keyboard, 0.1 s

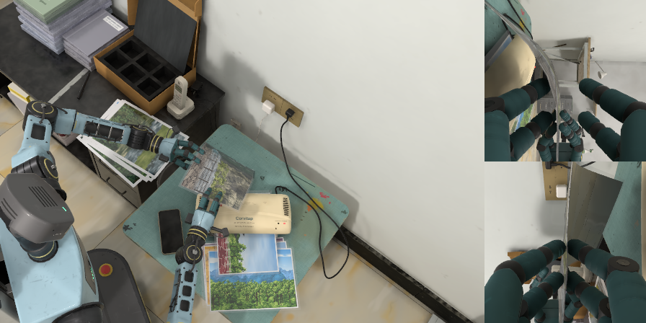R 26 1430 699, 31 6 95, -1 100 -6, 0, tips 18 -7 132, 19 9 133, -19 6 133, -19 -9 133. L -29 1415 821, 95 5 -31, 5 -100 -1, 25, tips 19 20 131, 19 -21 131, -19 -21 131, -19 21 131. Base. Camera 1605, 7 86 50, 100 -8 0

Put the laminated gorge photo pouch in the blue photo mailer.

R> r1 s1 L> a8 w2 x1
